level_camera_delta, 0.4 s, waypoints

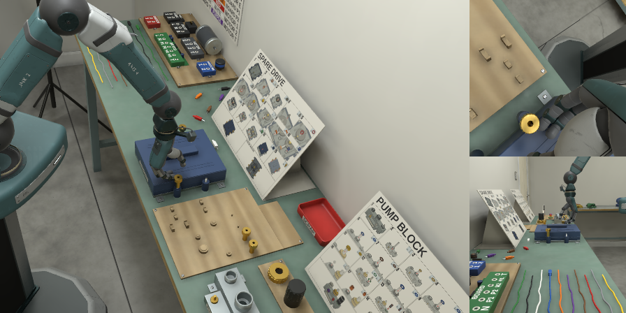R -42 1027 1059, 50 80 33, -67 60 -44, 28, tips 15 25 124, 23 68 125, 6 68 125. Base. Camera 1109, 8 67 74, 99 -12 0

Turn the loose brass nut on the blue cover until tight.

R494498502500495499497t500500500i500494499m500500500 B500500500
